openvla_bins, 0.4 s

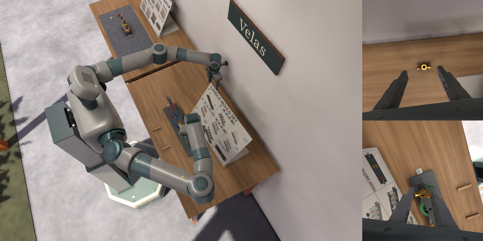R 68 115 1406, 5 44 90, -100 -4 8, 40. L 222 -246 1703, 6 44 90, 48 78 -41, 70. Base. Camera 2335, -6 -45 -89

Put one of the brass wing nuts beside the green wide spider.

128 130 133 128 128 128 2 128 128 128 128 128 128 140 128 128 128
